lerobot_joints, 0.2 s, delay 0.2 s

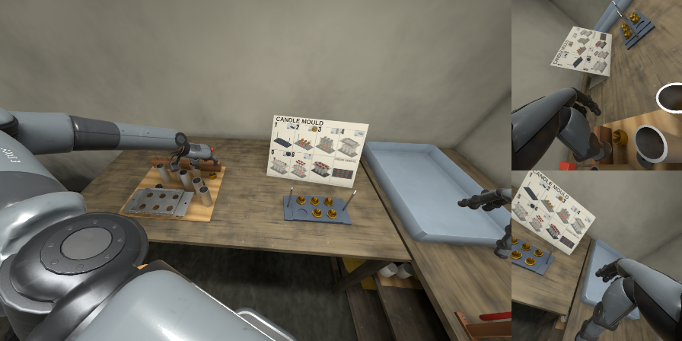R joints 2 90 6 130 73 -65 36, 514 -329 298, 0 -1 -100, 99 15 -1, 96, tips 17 -13 122, 29 106 123, 6 107 125, -18 107 121. L joints 65 106 -95 107 125 -15 -57, 522 488 130, 24 18 -95, -76 64 -7, 34, tips 17 -12 123, 27 -80 125, 6 -43 75, -13 -41 66. Torso joints 629. Base. Head 27 45. Camera 123 37 647, 63 32 -70, 46 -89 0
{"right_j1.pos": 1.6, "right_j2.pos": 89.5, "right_j3.pos": 5.9, "right_j4.pos": 130.0, "right_j5.pos": 73.5, "right_j6.pos": -65.5, "right_j7.pos": 35.5, "right_grip.pos": 100, "right_thumb_x.pos": 16.9, "right_thumb_y.pos": -12.7, "right_thumb_z.pos": 121.9, "right_index_x.pos": 29.1, "right_index_y.pos": 106.0, "right_index_z.pos": 123.5, "right_middle_x.pos": 5.6, "right_middle_y.pos": 107.1, "right_middle_z.pos": 124.6, "right_ring_x.pos": -18.0, "right_ring_y.pos": 106.9, "right_ring_z.pos": 121.1, "left_j1.pos": 65.3, "left_j2.pos": 106.5, "left_j3.pos": -94.6, "left_j4.pos": 107.4, "left_j5.pos": 124.7, "left_j6.pos": -15.1, "left_j7.pos": -56.6, "left_grip.pos": 35, "left_thumb_x.pos": 17.1, "left_thumb_y.pos": -11.7, "left_thumb_z.pos": 123.5, "left_index_x.pos": 26.6, "left_index_y.pos": -80.3, "left_index_z.pos": 124.9, "left_middle_x.pos": 5.6, "left_middle_y.pos": -43.4, "left_middle_z.pos": 74.8, "left_ring_x.pos": -13.2, "left_ring_y.pos": -40.7, "left_ring_z.pos": 66.1, "t1.pos": 628.8, "forward.pos": 0.0, "left.pos": 0.0, "turn_left.pos": 0.0, "pan.pos": 27.1, "tilt.pos": 44.6}

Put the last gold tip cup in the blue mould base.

{"right_j1.pos": 1.3, "right_j2.pos": 89.4, "right_j3.pos": 6.2, "right_j4.pos": 130.1, "right_j5.pos": 73.5, "right_j6.pos": -65.5, "right_j7.pos": 35.5, "right_grip.pos": 100, "right_thumb_x.pos": 16.8, "right_thumb_y.pos": -12.7, "right_thumb_z.pos": 121.9, "right_index_x.pos": 29.1, "right_index_y.pos": 105.9, "right_index_z.pos": 123.5, "right_middle_x.pos": 5.6, "right_middle_y.pos": 107.0, "right_middle_z.pos": 124.6, "right_ring_x.pos": -18.0, "right_ring_y.pos": 106.8, "right_ring_z.pos": 121.1, "left_j1.pos": 61.4, "left_j2.pos": 100.9, "left_j3.pos": -91.4, "left_j4.pos": 99.7, "left_j5.pos": 137.0, "left_j6.pos": -17.0, "left_j7.pos": -73.4, "left_grip.pos": 36, "left_thumb_x.pos": 17.2, "left_thumb_y.pos": -11.7, "left_thumb_z.pos": 123.5, "left_index_x.pos": 26.8, "left_index_y.pos": -80.1, "left_index_z.pos": 124.9, "left_middle_x.pos": 5.6, "left_middle_y.pos": -43.9, "left_middle_z.pos": 74.2, "left_ring_x.pos": -13.3, "left_ring_y.pos": -40.8, "left_ring_z.pos": 66.1, "t1.pos": 628.8, "forward.pos": 0.0, "left.pos": 0.1, "turn_left.pos": 0.0, "pan.pos": 27.0, "tilt.pos": 44.6}
